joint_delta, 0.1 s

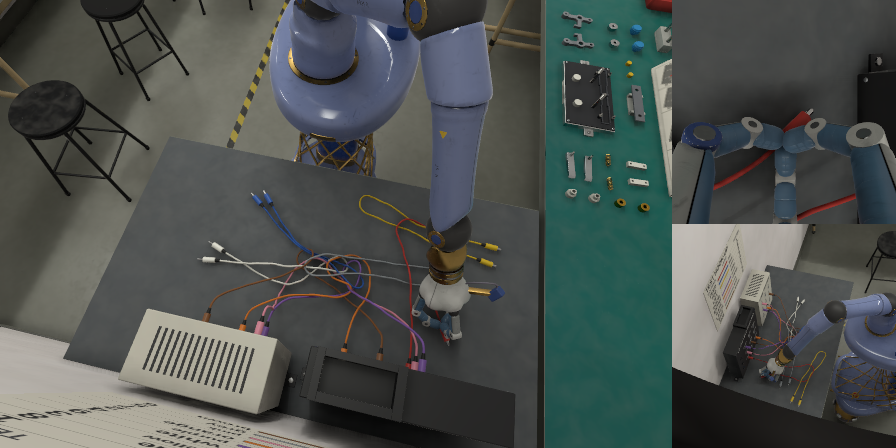R joints -45 56 -9 94 -16 -1 90, 566 369 18, 47 25 -85, 78 -58 26, 2, tips 0 -9 133, 6 4 130, -8 6 133. Torso joints 574. Base. Camera 727 165 809, -39 -7 -92, -22 98 2

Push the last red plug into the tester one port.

R501500501500500500500498t500504497i499499500m506495496 B500500500
